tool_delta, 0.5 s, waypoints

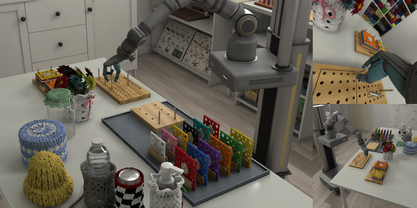R -179 760 1725, 0 100 0, -100 0 6, 11, tips 13 23 105, 13 56 105, 6 37 62. Base. Camera 828, 1 45 89, 100 -1 0

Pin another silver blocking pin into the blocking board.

R501498471500500500501t500499500i500500500m500500500
